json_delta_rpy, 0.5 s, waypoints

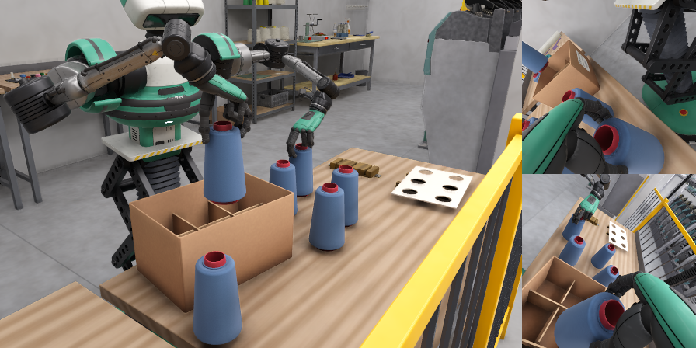R 502 -132 346, -1 -1 -100, 11 99 -1, 68, tips 15 3 125, 24 86 125, 6 86 125, -10 42 56, -22 42 51. L 313 342 154, 0 0 -100, 2 100 0, 67, tips 15 -6 125, 24 -88 125, 6 -88 125, -10 -43 56, -22 -42 50. Base. Camera 1183 -674 597, -67 64 -37, 69 72 0

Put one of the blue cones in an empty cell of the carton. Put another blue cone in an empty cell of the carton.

{"right": {"position": {"x": 5.5, "y": 5.0, "z": -137.6}, "rotation": {"roll": 0.0, "pitch": -0.4, "yaw": -0.1}, "grip": 0.55, "thumb": {"thumb_x": 2.4, "thumb_y": 26.0, "thumb_z": -1.5}, "index": {"index_x": -1.4, "index_y": -15.0, "index_z": -1.1}, "middle": {"middle_x": -0.2, "middle_y": -11.9, "middle_z": -2.0}, "ring": {"ring_x": -0.1, "ring_y": 0.2, "ring_z": -0.1}, "little": {"little_x": 0.8, "little_y": -0.7, "little_z": 0.3}}, "left": {"position": {"x": 0.1, "y": 0.1, "z": -0.3}, "grip": 0.55, "thumb": {"thumb_x": 1.0, "thumb_y": -27.2, "thumb_z": -3.1}, "index": {"index_x": -1.4, "index_y": 14.9, "index_z": -0.8}, "middle": {"middle_x": -0.1, "middle_y": 14.0, "middle_z": -2.1}, "ring": {"ring_x": -0.1, "ring_y": -0.2, "ring_z": -0.1}, "little": {"little_x": 0.4, "little_y": 0.0, "little_z": -0.1}}, "base": {"forward": 0.0, "left": -0.2, "turn_left": 0.0}}
